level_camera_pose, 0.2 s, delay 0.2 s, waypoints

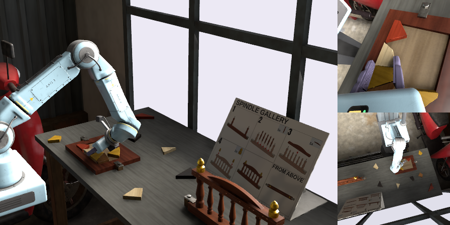R -297 802 1663, -71 62 33, 42 0 91, 44. Base. Camera 842, 0 36 93, 100 1 0
R426700666429562533542500591044 B500500500

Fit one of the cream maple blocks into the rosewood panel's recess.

R426700665428562533542500591037 B500501500
